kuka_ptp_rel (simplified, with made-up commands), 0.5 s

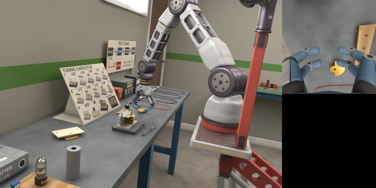R joints 28 37 118 0 25 -23, 673 -228 42, 1 0 -100, 100 -9 1, 40, tips 18 -28 131, 18 28 130, -18 28 130, -18 -28 130. Torso joints 482. Base. Camera 281 1070 442, 29 -93 -22, -94 -32 9

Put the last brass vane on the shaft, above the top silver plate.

PTP_REL {A1 -0.01, A2 -0.21, A3 -0.02, A4 0.00, A5 0.23, A6 0.01}
GRIP(41.6)
SET_thumb({thumb_x 0.0, thumb_y -1.1, thumb_z 2.0})
SET_index({index_x 0.0, index_y 1.7, index_z 1.9})
SET_middle({middle_x 0.0, middle_y 1.9, middle_z 2.1})
SET_ring({ring_x 0.0, ring_y -1.9, ring_z 2.1})
